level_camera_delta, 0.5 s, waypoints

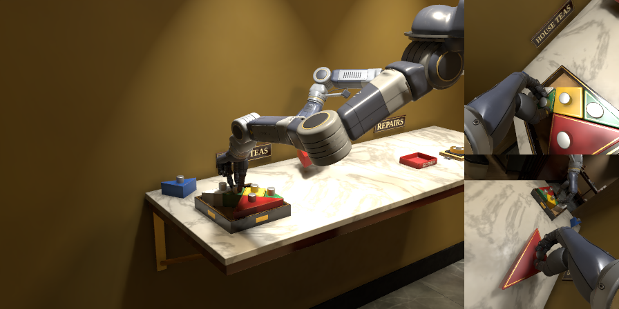R 267 503 1646, 0 100 0, -61 0 -79, 16, tips 15 31 124, 24 62 125, 6 61 126, -10 41 57, -21 40 52. L 8 539 1339, 0 100 1, 38 1 -92, 22, tips 15 -26 124, 24 -62 125, 6 -64 125, -11 -43 56, -22 -42 51. Base. Camera 615, 0 31 95, 100 1 0

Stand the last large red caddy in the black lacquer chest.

R513450480500500500485t502521494i498491497m500491497r499502498l500500499 L500430499500500500515t500507500i500489500m500492500r500502507l501502506 B500500500
